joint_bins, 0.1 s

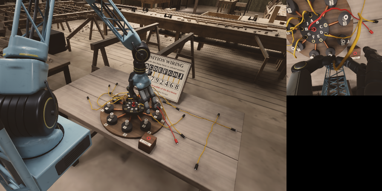R joints -33 34 -55 128 45 40 50, 543 -111 1074, 0 0 -100, -25 -97 0, 7, tips 0 -17 157, 30 96 176, 0 13 160, -30 99 175. Torso joints 643. Base. Camera -123 -454 1621, 75 35 -56, 46 -88 6

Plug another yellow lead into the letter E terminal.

122 133 127 124 132 131 147 0 128 128 128 128 128 128 128 128 128 128 128 128 128 128 128 128
